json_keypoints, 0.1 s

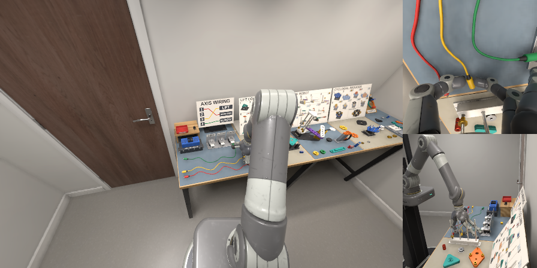R 585 -143 857, 5 -7 -100, 100 1 5, 14, tips 0 -20 158, 30 125 157, 0 18 160, -30 125 157. Camera 22 157 1654, 71 0 -71, 1 -100 0
{"arm": {"points": [579.0, -134.3, 976.5, 568.3, -143.1, 856.1, 602.7, -142.9, 857.9], "thumb": [0.0, -19.9, 157.9], "index": [30.3, 124.7, 156.7], "middle": [0.0, 17.9, 160.2], "ring": [-30.3, 124.7, 156.7]}}

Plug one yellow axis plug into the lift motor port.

{"arm": {"points": [579.6, -135.8, 976.4, 569.7, -144.6, 856.0, 602.4, -144.4, 857.8], "thumb": [0.0, -17.8, 157.9], "index": [30.3, 124.2, 157.2], "middle": [0.0, 15.9, 160.1], "ring": [-30.3, 124.2, 157.2]}}
